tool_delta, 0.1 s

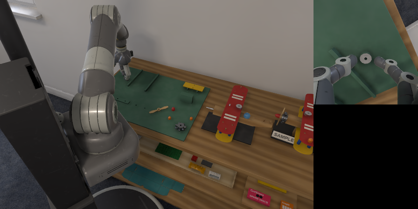R -212 835 1196, 0 100 0, -45 0 89, 35, tips 0 -30 175, 30 124 157, 0 28 178, -30 125 157. Base. Camera 1636, -1 67 74, 100 2 0

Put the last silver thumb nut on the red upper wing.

R501501508500500500499t500500500i500500500m500500500r500500500 B500500500
